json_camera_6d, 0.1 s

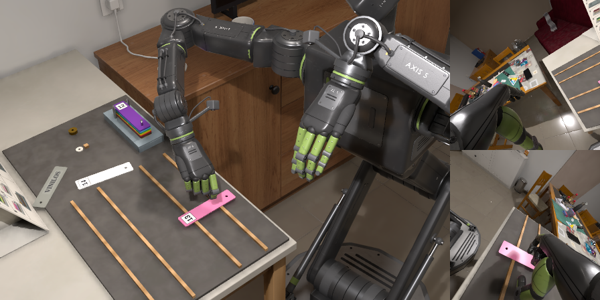R -51 97 1511, 5 75 66, 50 55 -67, 31, tips 16 15 107, 16 78 108, 6 44 74, -10 40 66, -22 39 59. L 169 4 1136, 6 75 65, 67 -51 53, 96, tips 15 12 123, 21 -106 124, 4 -106 125, -13 -107 122, -28 -104 102. Base. Camera 1945, -6 -75 -65
{"right": {"position": [-0.051, 0.097, 1.511], "rotation": [0.866, -0.364, 0.342, 0.497, 0.554, -0.668], "gripper": 0.031, "thumb": [0.016, 0.015, 0.107], "index": [0.016, 0.078, 0.108], "middle": [0.006, 0.044, 0.074], "ring": [-0.010, 0.040, 0.066], "little": [-0.022, 0.039, 0.059]}, "left": {"position": [0.169, 0.004, 1.136], "rotation": [-0.736, -0.408, 0.540, 0.674, -0.514, 0.531], "gripper": 0.096, "thumb": [0.015, 0.012, 0.123], "index": [0.021, -0.106, 0.124], "middle": [0.004, -0.106, 0.125], "ring": [-0.013, -0.107, 0.122], "little": [-0.028, -0.104, 0.102]}, "base": [0.000, 0.000, 0.000]}

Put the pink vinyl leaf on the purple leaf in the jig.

{"right": {"position": [-0.035, 0.111, 1.497], "rotation": [0.810, -0.420, 0.410, 0.584, 0.513, -0.629], "gripper": 0.031, "thumb": [0.016, 0.015, 0.108], "index": [0.016, 0.079, 0.107], "middle": [0.006, 0.044, 0.074], "ring": [-0.010, 0.040, 0.066], "little": [-0.021, 0.039, 0.059]}, "left": {"position": [0.170, 0.004, 1.136], "rotation": [-0.736, -0.408, 0.539, 0.674, -0.514, 0.531], "gripper": 0.096, "thumb": [0.015, 0.012, 0.123], "index": [0.021, -0.106, 0.124], "middle": [0.004, -0.106, 0.125], "ring": [-0.013, -0.107, 0.122], "little": [-0.028, -0.104, 0.102]}, "base": [0.000, 0.000, 0.000]}
